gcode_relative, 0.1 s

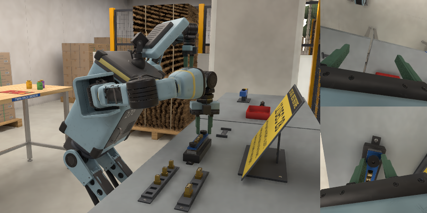R 500 -167 66, 1 0 -100, 91 42 1, 36. L 303 309 288, 0 0 -100, 0 100 0, 110. Base. Camera 728 -1296 393, -34 92 -20, 94 35 1

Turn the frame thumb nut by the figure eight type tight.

T1 G91 G1 X-0.1 Y-0.6 Z-0.6 A0.1 B0.5 C11.9 S36.1
